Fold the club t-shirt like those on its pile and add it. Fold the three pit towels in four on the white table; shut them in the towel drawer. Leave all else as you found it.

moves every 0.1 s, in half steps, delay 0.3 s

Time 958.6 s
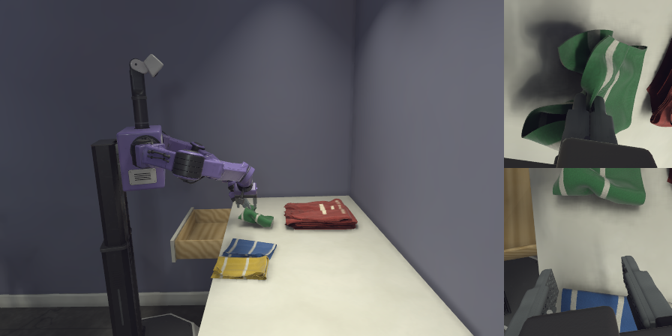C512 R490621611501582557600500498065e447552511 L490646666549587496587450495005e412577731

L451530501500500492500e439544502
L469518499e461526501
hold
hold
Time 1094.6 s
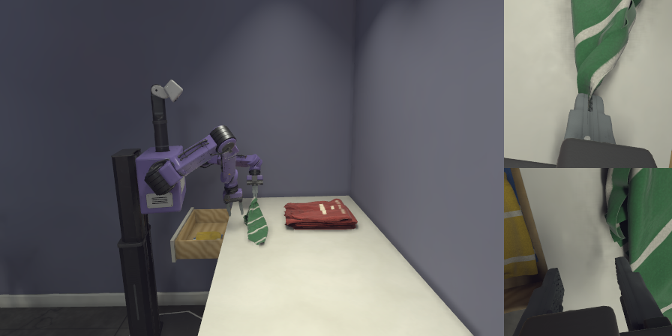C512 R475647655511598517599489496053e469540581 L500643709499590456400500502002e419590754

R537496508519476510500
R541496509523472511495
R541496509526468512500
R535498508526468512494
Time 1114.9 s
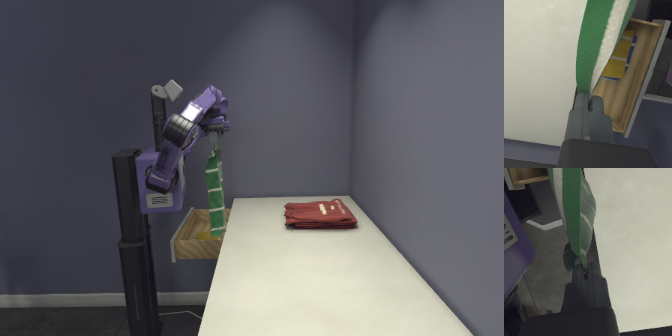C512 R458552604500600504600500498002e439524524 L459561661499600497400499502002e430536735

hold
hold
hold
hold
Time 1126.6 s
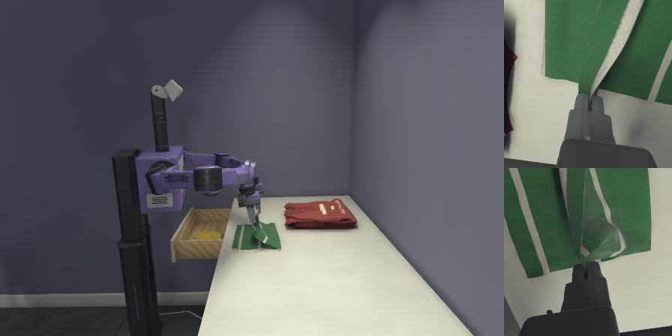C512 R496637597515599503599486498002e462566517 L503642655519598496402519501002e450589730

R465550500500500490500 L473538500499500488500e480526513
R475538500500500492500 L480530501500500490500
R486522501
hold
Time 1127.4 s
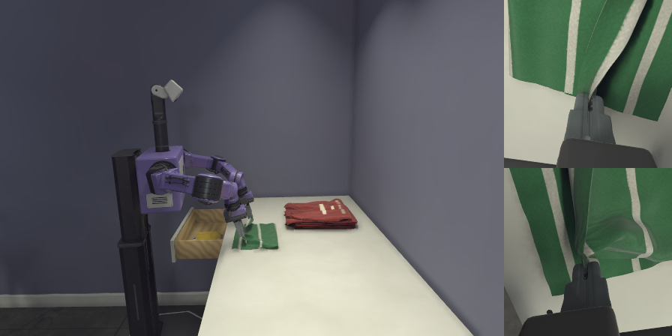C512 R484651597524597503597476498002e461573516 L493653655531595496405531501002e444595735

R491506498500500498500 L496506499501500494500
R485512497501502496500 L492512500500500490500
R481516496501502494500 L488514501499500488500
R477518497501500494500 L486516501499500488500
R477520497499500494500 L486516501501500485500
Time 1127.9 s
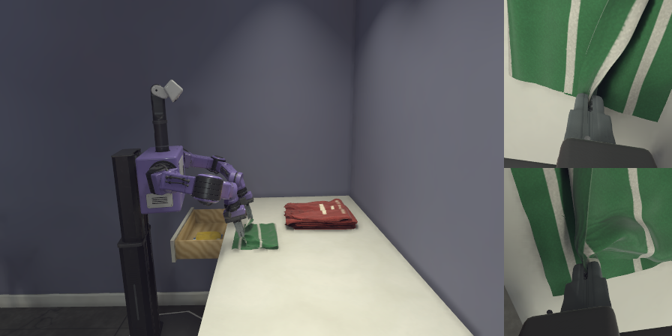C512 R484652597524597503597476498002e461573516 L493653655532595496405532501002e444596735

R477520497499500494500 L486516501501498485500
R477518497501500494500 L486516501501498485500
R481516496 L488512501500500490500
R485512497499500496500 L492508500500500492500
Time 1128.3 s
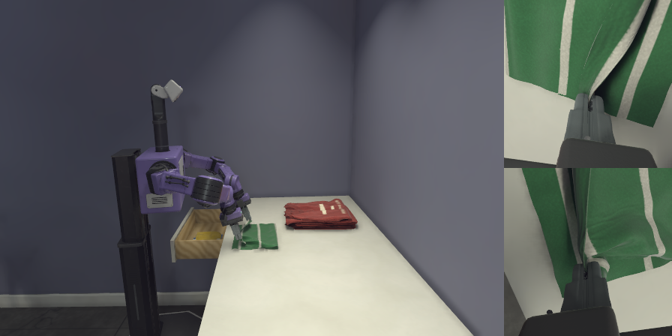C512 R480655596528596503596472497002e461574515 L491656655538592496408538501002e442597736

R491506498500500498500 L496504501
hold
hold
hold
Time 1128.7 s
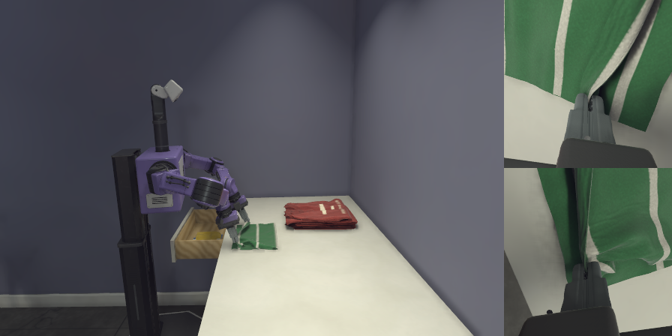C512 R477657596530595503595470497002e461576516 L489658655544590496410544500002e440599737

R496496499500500500516 L494496499500500500516
R492492500500500500529 L488492501500500500529
R488490501500500502500 L482488500499500502500e493500506
R486488501501500504509 L480486501499500504508
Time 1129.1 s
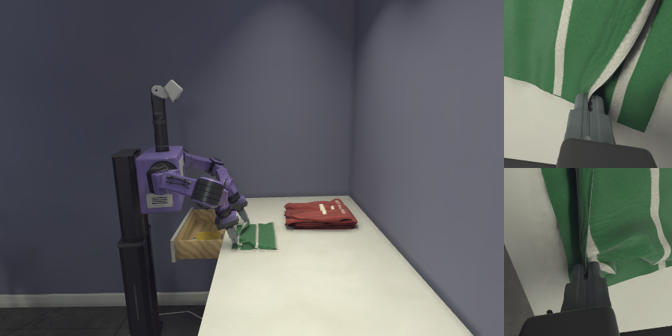C512 R476658596531595503595469497002e461576516 L489658655545589496411545500002e440599737

R487488499499500506500 L480486501499500506500
R489488498499500506504 L478484503501500506504
R491484498500500508500 L472482505500500510500
R493480497500500510506 L466478506502500516506
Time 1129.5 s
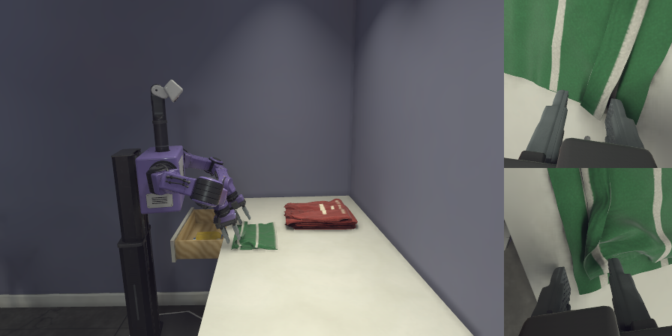C512 R475656596530595503595470497040e461575515 L486656656544590496410544500040e439599738

R495466497500498516500e487486487 L462466505500500525500
R497456497498498519500 L462456505501496529500
R503452497498492519500 L472454503501488529500e516472496
R510456498497488515500 L484460502500478525500
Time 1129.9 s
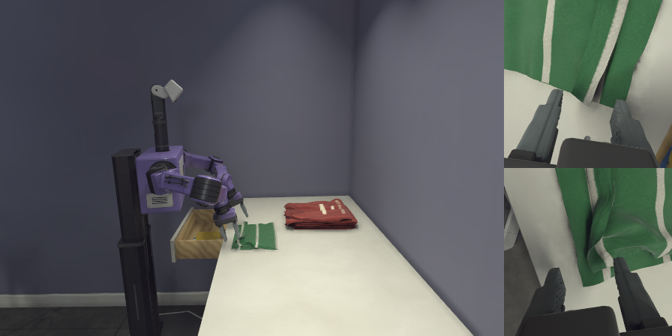C512 R473653595525597503597475497050e460574514 L481653656538592496407538500050e439597739

R516460498497484513500 L492464500501470522500
R522460497497484513500 L496462501501468520503
R532458496495484514500 L496460499501468520500
R534456496496484511500 L496460499500468518500
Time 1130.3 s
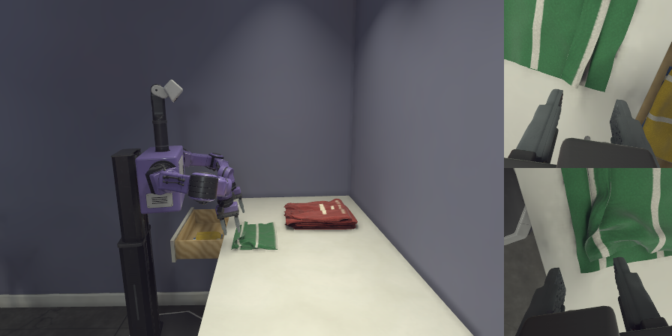C512 R473647595516599503599484501050e458570513 L477647657525597498403525495050e441592739

R530462497496486509500 L496466499500472516500
R524470498497490507500 L498474500501480512500
R514482499499494504500
hold
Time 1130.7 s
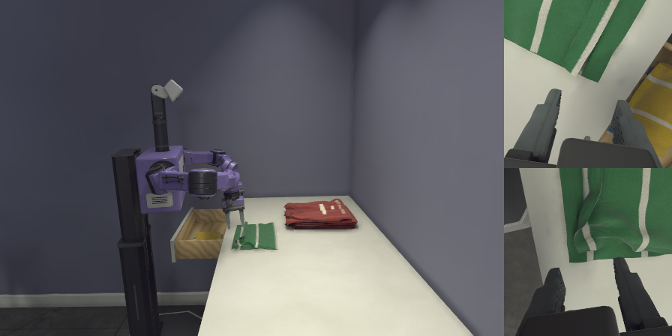C512 R479639594508600502599492512050e458567513 L476640657512599502404513475053e445586736

L500498500500498500500
hold
hold
hold
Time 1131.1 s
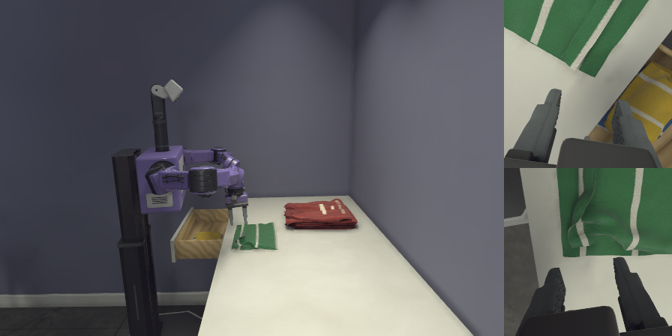C512 R481636594505600501599495515050e458565513 L476637657508600503406509468053e447582735

R501506514500502502504 L507508496499506504500
R504514532501506506508 L515518494497512507505e504524491
R505524554502510510500e545504551 L526530490495520512500
R508532570503514512504e554510563 L534540488493526514510
R508538578503516514500e556516569 L536544487492532516500
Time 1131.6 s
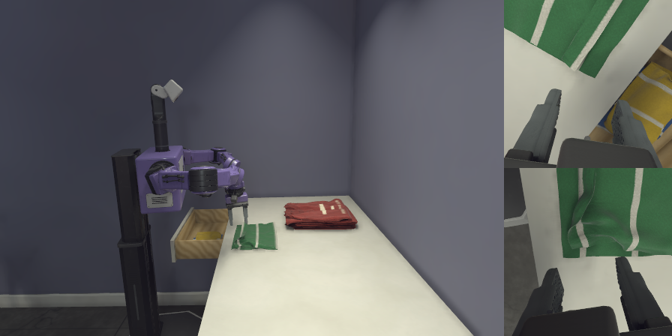C512 R481636594505600501599495515054e458565514 L476637657508600503406509468053e447582735

R506540577504516516504 L534544486492536516503
R502542567506516515500 L524542488492536516500
R499544558506516515500 L516542490492532516500
R498554550 L507546496495522512500
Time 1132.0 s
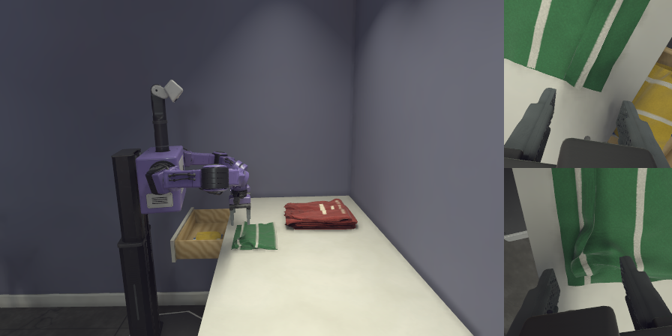C512 R482641606498600502600502507066e467566523 L482644654499600498401499484066e448588732

R495562547e525538545 L501552498e496534491
R492558535 L498546500
R491546523 L496534501
R492532510 L496524501
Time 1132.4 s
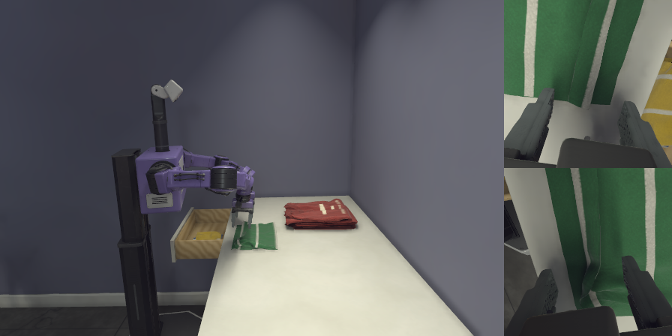C512 R482650616490599505599510499066e473570533 L485652653490599495401490501066e449594729

R495524503500502500500 L496518499
R496518501 L498516500
R498516499 L500516500
R498516499 L500516500
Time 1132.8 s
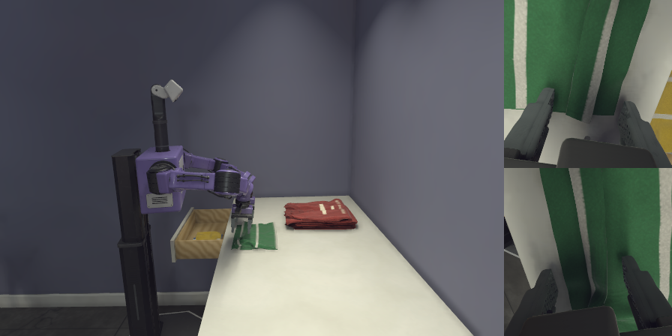C512 R481657620490599505599510499066e476574538 L484657653489599495401489502066e448598728

R496516499 L498514499
R490510500 L492510500
R484504500 L484506500
R478500501 L478502501e490508509
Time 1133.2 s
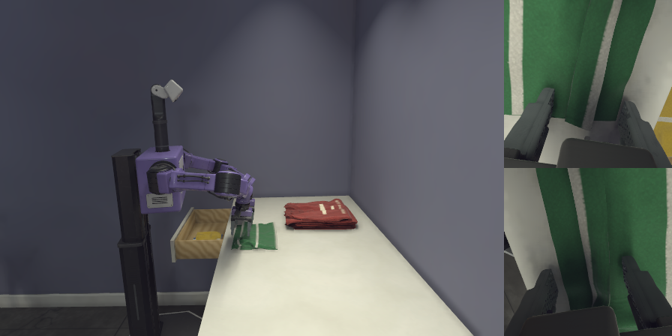C512 R481660620490599505599510498066e476576539 L484660653489599495401489502066e448599728

R476500502 L474500502
R478500501e498504492 L473498500
R477500499 L475498500
R477498499 L475498500
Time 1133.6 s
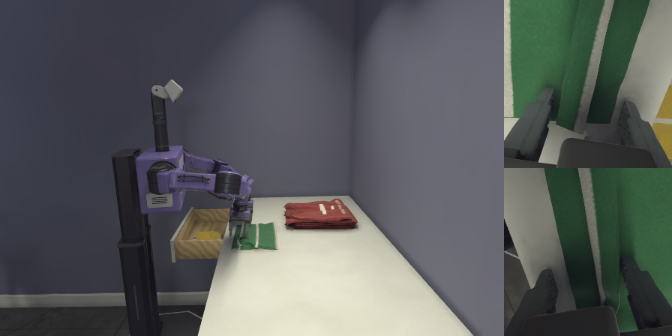C512 R478661620490599505599510498066e476576539 L482661653489599495401490502066e447599729

R480496501 L478498501
R484496502 L484498502
R492498500
hold
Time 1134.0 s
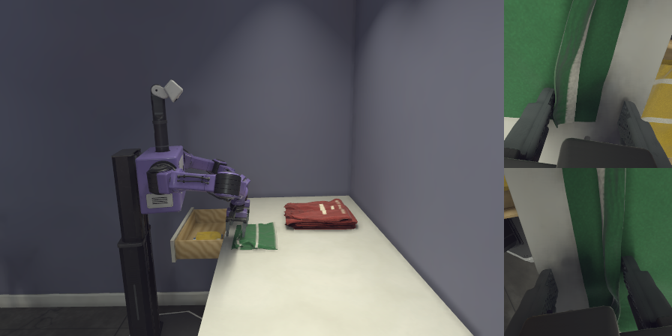C512 R474661620490599505599510498066e476577539 L477661653490599495401490502066e446600730

hold
hold
hold
R506482499500492498496 L500484502501494498496
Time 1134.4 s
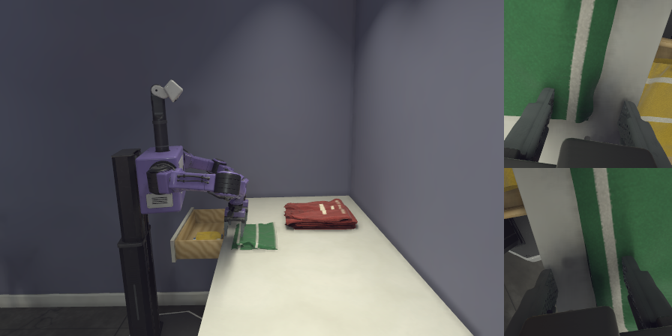C512 R473661620490599505599510498066e476576539 L476661653489599495401490502066e445600731

R511464495499484494493 L501468504503486495493
R519450495498474492500 L499458506504474493500
R526448496498466492500e497476497 L498460509504466493500e499474513
R537450499499460494500e498482499 L496464511505460495500e495480514
R548454501499458494497e500488498 L496470511503456497497
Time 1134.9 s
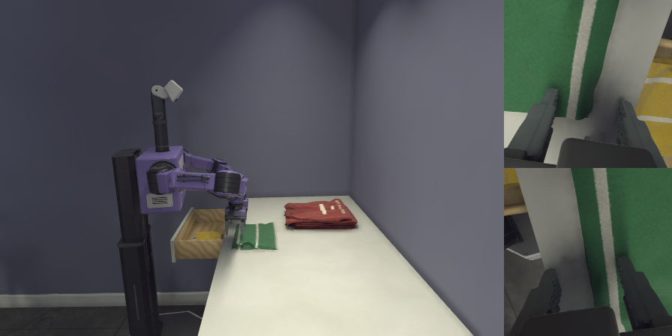C512 R474658620491599504600509502059e475574538 L476659654491599496400491499059e446598732

R560454502499456494500e501490504 L495472514503456497500
R568456502499454494500 L493474514503454497500
R575456503499454494500 L491476514505454497500
R578458506501454494497 L491476514505454497497
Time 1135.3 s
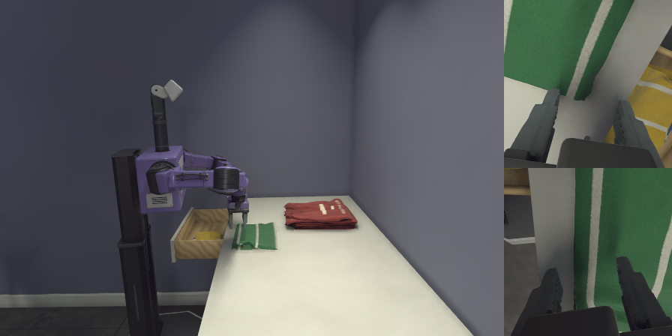C512 R479650619494600502597505523056e475571538 L476652655495600497403494478056e445594734

R578464506501456494500 L493480514503456497500
R574470507501456494500e506504515 L495484512503456497500
R563480507499454496500e506510517 L497488507503454497500
R552490512499454496500e510518524 L497494505502454500500
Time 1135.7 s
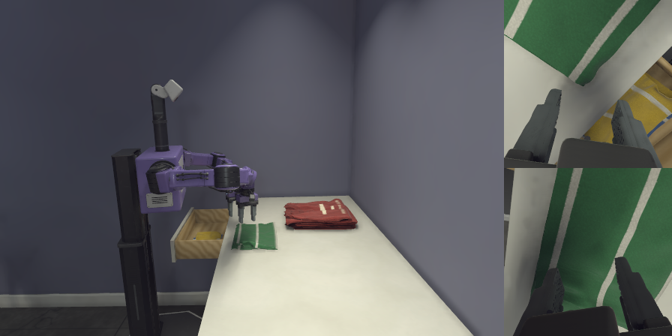C512 R491643620497600500588503548053e476569539 L474648658498600498412497452053e444589736

R543498518500454498500 L500500502500454500500e500494500
R539504528498454499500 L502502500500454500500
R536514539498454500500 L503508497498454500500
R534516549498454500500 L505508495498454500500
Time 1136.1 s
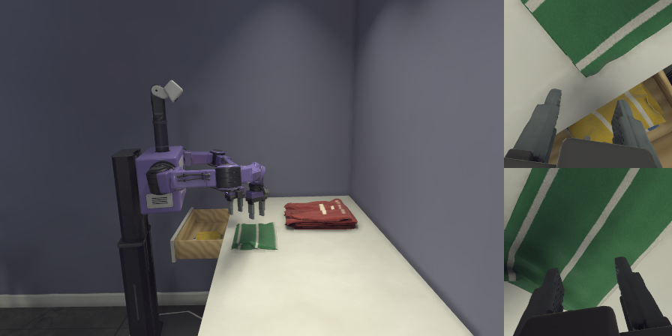C512 R502639621499600500572501569053e477570542 L474646659500600500427500431053e444586737

R533522560498454500500 L507512494498454500500e503502497
R530526567500454498500 L508516492498456500500e504510493
R528532576500454498500 L510520489498456500500
R528536582500456500500 L512522489498454500500
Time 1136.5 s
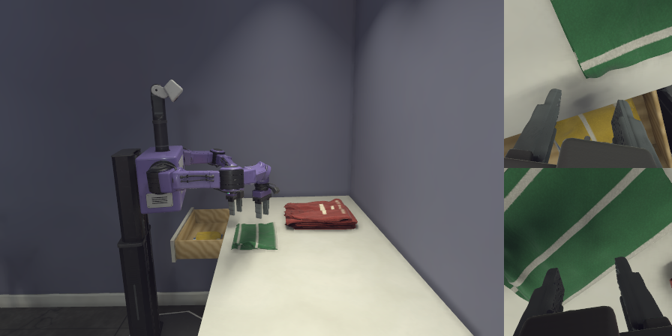C512 R509640627499600499552502586053e479574550 L474647659500600499448499414053e444585737

R525544589498456500500e494544602 L513524487498454500500
R523546589498456500500e486546606 L511526487498456500500
R516542576500462500500 L512522489498464500500
R510532557500472498500 L508518490498472500500
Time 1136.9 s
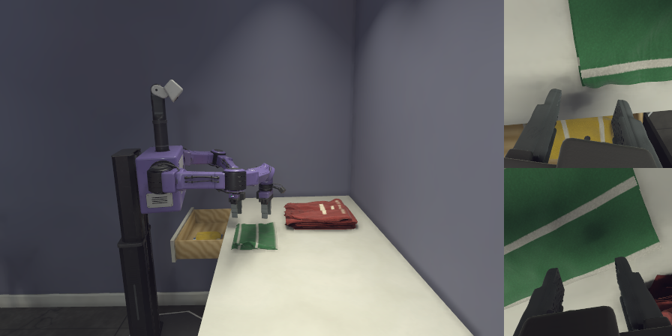C512 R513644637499600498530503595053e481579564 L475649657500600498469498405053e445586736

R506518534
R502508516
hold
hold
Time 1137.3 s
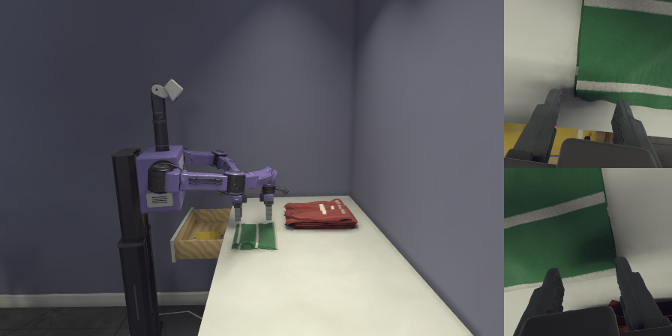C512 R517652652499600496505504600053e478585580 L478654655500600497495497400053e447587734

L500500500
hold
R500514500 L502512500
R500540500 L508534498e501524494
R500554500 L510544498e500530492
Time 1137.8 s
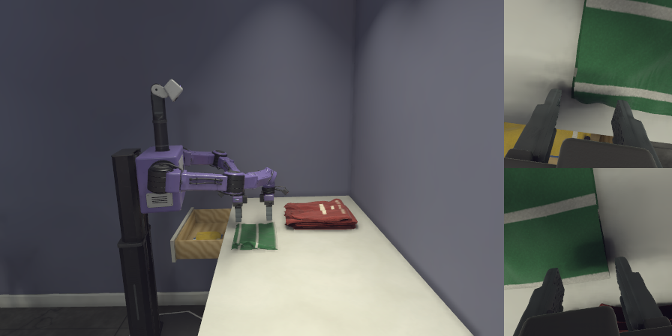C512 R517653654500600496502504600053e478586583 L478654655500600497498497400053e447587734

R500544500 L508536498
R500528500 L504524499
R500516500 L502516500
R500514500 L500514500
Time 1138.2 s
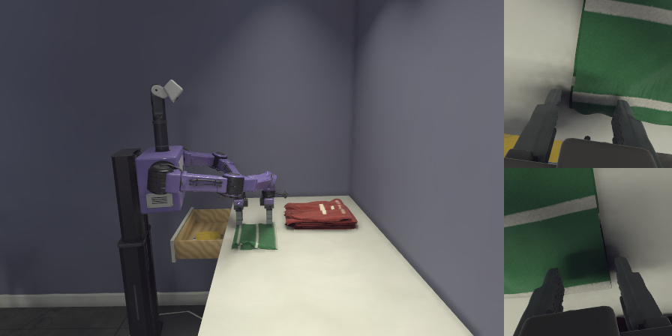C512 R517659654500600496502504600053e477588583 L479659655500600497498497400053e447590733

R500514500 L500512500
R500512500 L500510500
hold
hold
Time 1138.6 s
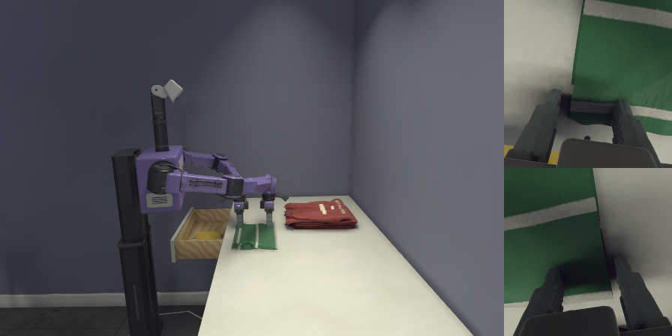C512 R517662654500600496502504600053e477590584 L479662655500600497498497400053e447592732

hold
R499502496500498500491 L500502498500500500492
R500502492500498500484 L501502494500500500485
R500500490 L500502490
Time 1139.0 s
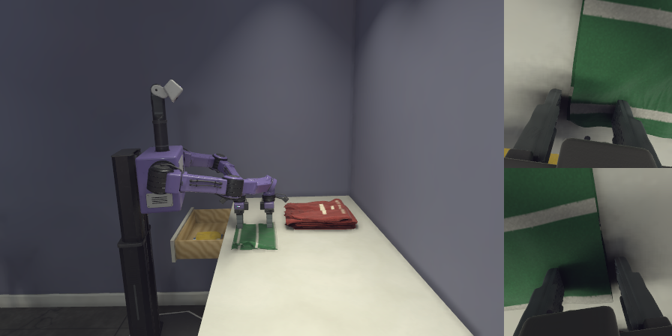C512 R517663654500600496502504600053e476591585 L479663655500600497498497400053e447592732

R501502487500500500491 L500504490500500500490
R501502487 L499504488500500500490
R501502487500500500493 L499504488500500500494
R499502488 L501504487
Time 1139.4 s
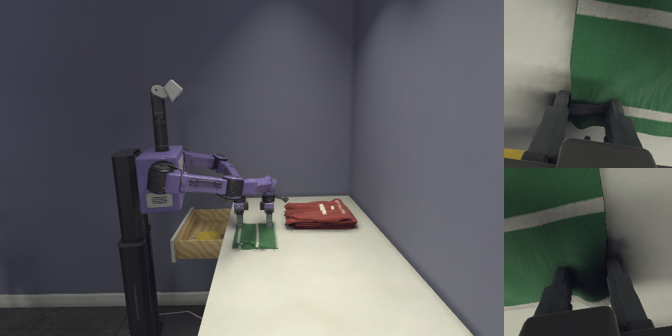C512 R517663653500600496502504600037e477591583 L479663654500600496498496400038e447593732

R500502490500500500493 L501504487502500500493
R500502490 L501504487
R502502489500500502494 L500504490500500500494
R501502487 L500504490
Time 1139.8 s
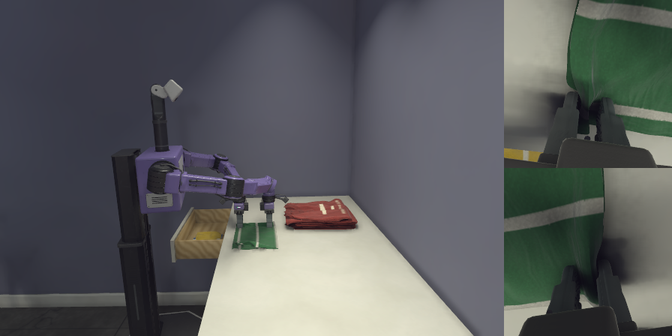C512 R517663651500600496502504600014e477590581 L479663652500600496498496400015e448593730

R501504487500500500495 L500506490500500500494e504510491
L500506490500500500494
R501504494 L498506492500500500495
L499504494500500502495
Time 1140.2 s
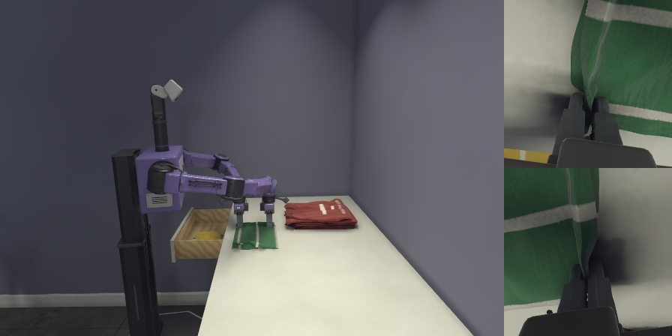C512 R517663649500600497502503600005e478590579 L479663650500600496498496400010e450592729

R501504496 L499504496500500502495
hold
hold
hold
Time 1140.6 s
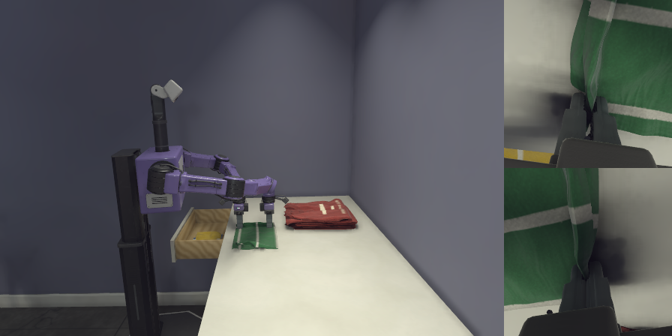C512 R517663648500600497501503600005e478590578 L479663649500600496498496400010e450593728

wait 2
R501492494 L501494494502500500500
R501478487502500501500 L499480488
R501462477e508484465 L499464478504500499500
R499448469504500501500e509480453 L499450469
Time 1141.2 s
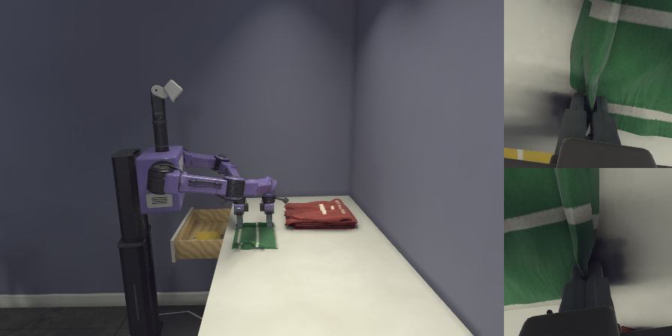C512 R517663648500600497501503600005e478590578 L479663649500600496498496400009e450593728

R499446461504500499500e506480441 L499446461504500499500
R500446455504502499500 L498446455504500501500
R501450451 L499450451e529472456
R500454447502500501500 L500454447e528474452
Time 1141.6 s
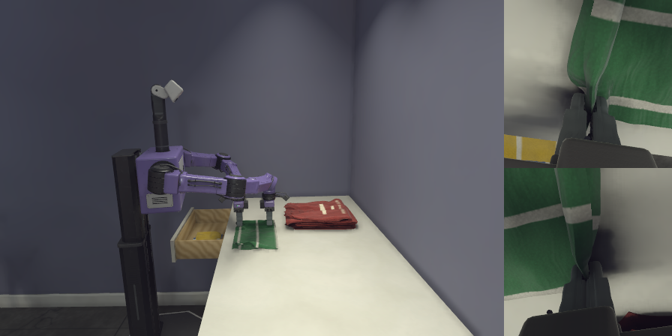C512 R517657644500600498501502600005e479588573 L479657645500600498498498400009e453590726

R497458445 L499458443e525480451
R498460441 L498460441e524480447
R498466439 L498464439e522480447
R500470438 L498468439e520484446
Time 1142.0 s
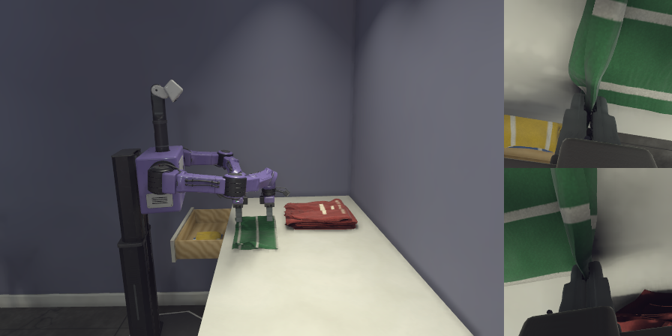C512 R517649636501600500502500600005e480584562 L479649637500600500498500400009e457585719

R498476449 L500476447
R499484461 L499484461
R499490478 L499492478
R500496490
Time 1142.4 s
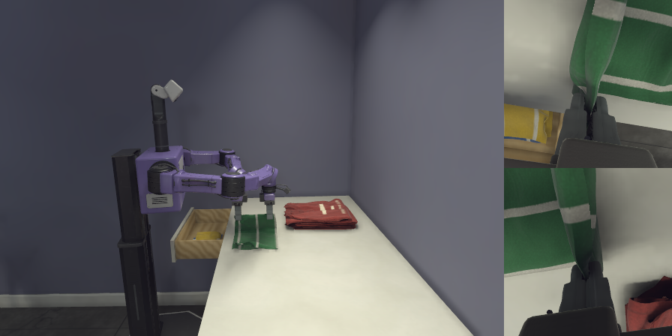C512 R517643626500600500502500600005e479580552 L479643627499600500498500400009e461582710

hold
L500500500
hold
hold
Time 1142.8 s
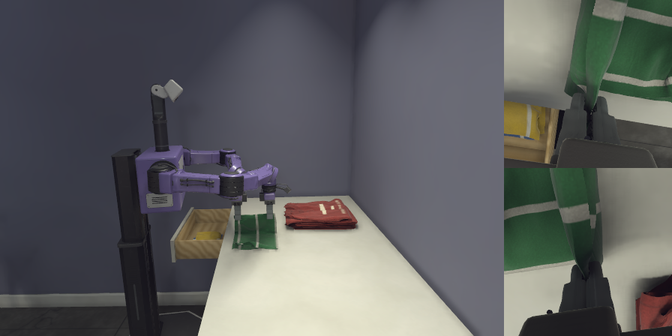C512 R517641622500600500502500600005e478579548 L479641623500600500498500400009e463580705

R500500490504500499500 L500502490504500499500
R499502478510500500500 L499504478506500499500
R499508459518500500500 L499508459510500500500
R498514447525500500500 L498512447512500499500e511496427
R496518441527500500500 L498516441514500499500e509502418
R497522443527500500500 L497522443514500499500
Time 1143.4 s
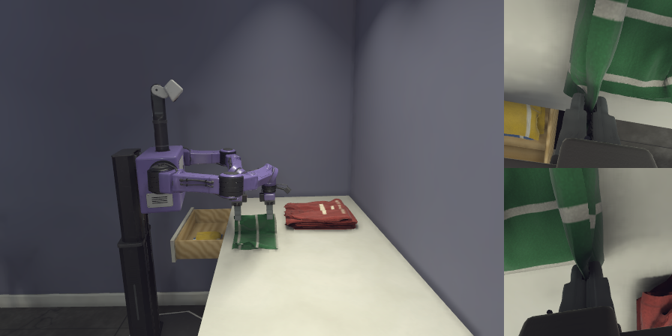C512 R517641621500600502502498600005e478579545 L479642622500600501498501400009e463580703

R498526447529500499500 L498526447514500499500
R498530449531500499500 L498530449514500499500
R498536449531500499500 L497536453514500499500
R499540451531500499500e447536441 L497540453514500499500e488520425
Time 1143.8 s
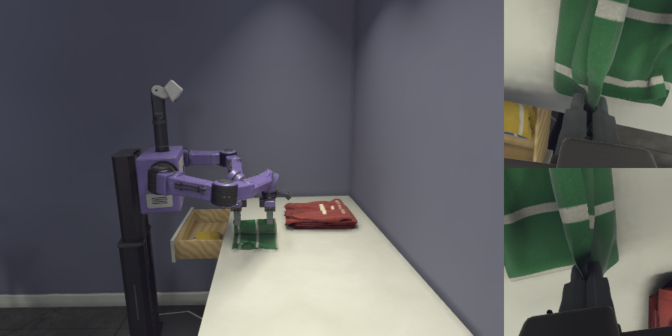C512 R516644612500599516502484599005e472583532 L478644612500600509498509400009e465579690

R498546457529500499500 L497544460512500499500e486528431
R497548462527502500500 L497546464512500499500
R497542470522502499500 L498540474
R499530480516500500500 L499530480506502499500
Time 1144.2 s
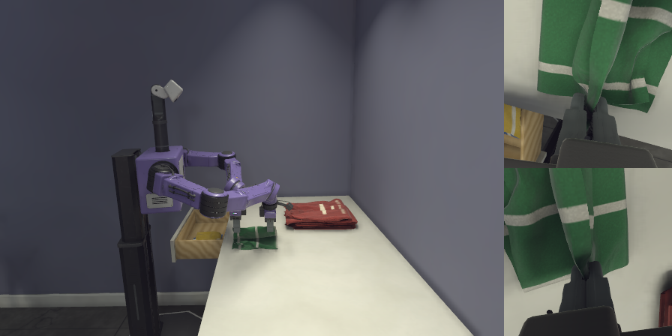C512 R516650603501594533501467594004e464588520 L478650604500598518498518402009e464581676

R499516488 L500518490504502499500
hold
R500502500502500500500 L500502500
hold
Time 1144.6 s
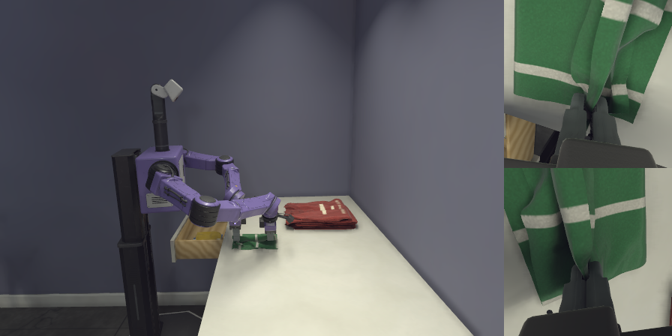C512 R516657598501589545502455589004e457592514 L478657599500597523498523403009e462585667

hold
hold
R499496494500500500510 L501498494500500500510
R499494486500500500527 L499496486500500500522
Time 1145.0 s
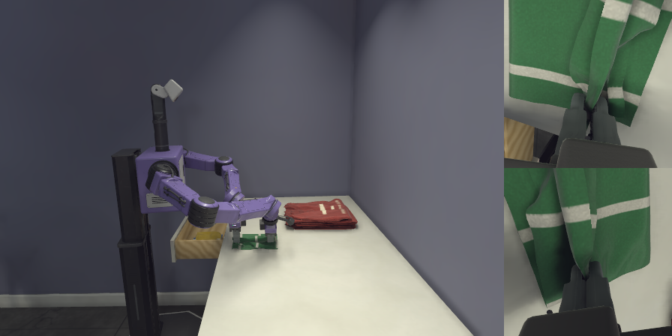C512 R516658597501588547501453588004e456593514 L478658599501597524498524403009e461585665

R500488482498500500500 L500494482498500500500
R499486480496500501513 L500492482496500501514
R500482482494500501500 L500488484494500499500
R499480486492500500500 L499486488494500499500
R499474488488500501500 L500480492494500499500e503498512
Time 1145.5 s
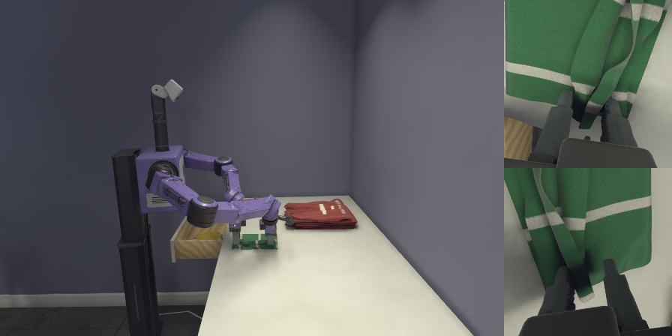C512 R516657596501588547501453588031e456592513 L478658597500597524498524403031e461585663

R499468488484500500505 L501474496492500500505
R499454480475500500500 L501460498490500500500
R499442471469502501500 L504448499488500501500
R500440467467508502500 L503446503486504501500
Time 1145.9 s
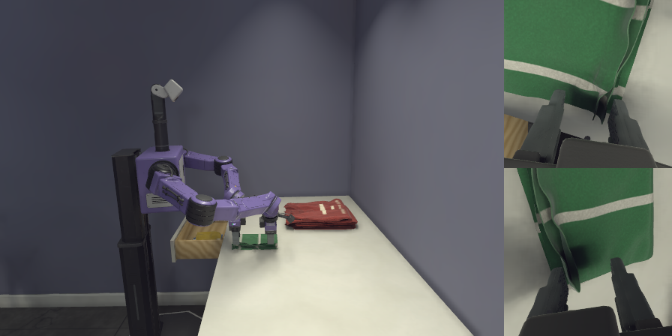C512 R516654593501590543502457590044e455590512 L478655594501598521498521402045e461584663

R498448466468516504500 L504452509486510501500e512490542
R497454464470522505500 L506456517486516501500
R499456461470526505500 L510458524486518501504
R498456455470526505500e505476503 L512456532486518501500
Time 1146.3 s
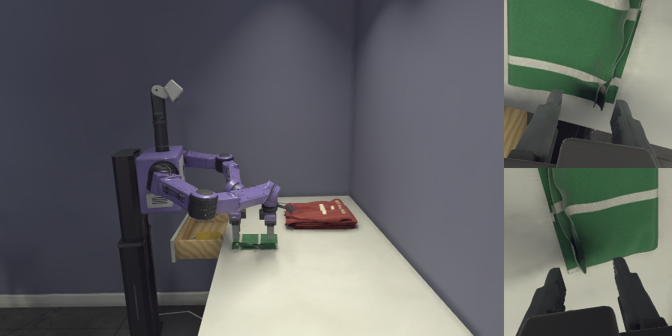C512 R516645589501596529503471596049e457585512 L478648594500599514497514401050e462581668

R495456454472526505500 L511456537486516501500
R494462458476520504500 L510460535488514503500
R496470468482516502500 L508470527492510502500e503502538
L506482515496506501500e501504522
